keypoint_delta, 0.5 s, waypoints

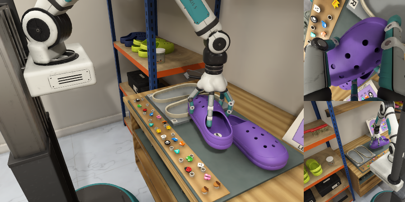R 198 418 659, 0 100 -2, 100 0 5, 109, tips 0 -66 147, 107 -35 134, 35 51 147, -36 49 147, -98 -32 141. Base. Camera 541, -2 49 87, 100 5 0

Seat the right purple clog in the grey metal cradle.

R508501582530499569465500432t500519499i494502505m491484498r511485498l499500499 B500500500
